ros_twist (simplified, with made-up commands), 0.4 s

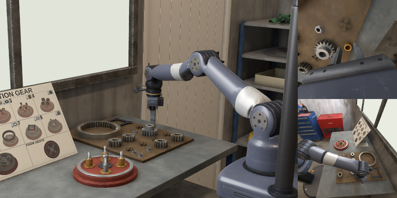R 698 -190 50, 0 0 -100, 55 -84 0, 37. Base. Camera -532 1414 673, 60 -76 -25, -78 -62 2

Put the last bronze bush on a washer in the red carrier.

twist: {linear: {x: -0.001, y: 0.000, z: -0.036}, angular: {x: 0.00, y: 0.00, z: -0.02}}
gripper: {position: 0.038}
cmd_vel: {linear: {x: 0.000, y: 0.000}, angular: {z: 0.000}}
